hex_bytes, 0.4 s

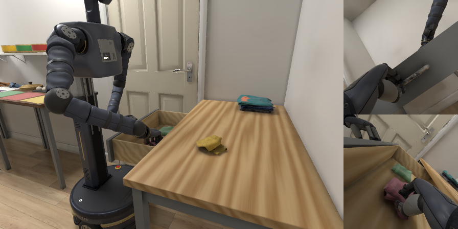R -112 481 911, 10 96 25, 36 -27 89, 4, tips 20 40 123, 21 60 125, 4 58 125, -13 54 122, -27 56 109. L -244 466 1101, 72 58 -38, -51 81 28, 0, tips 16 -42 122, 19 -56 124, 5 -55 124, -12 -55 121, -28 -58 109. Base. Camera 1172, -1 32 95, 100 2 0

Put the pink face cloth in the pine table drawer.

80D80085D88D7FE804F9C7F171884F80788A82D7FD85D81D8008588017FA855800800800800800800800FFF800800800800800800800800800800800800800800800800800800
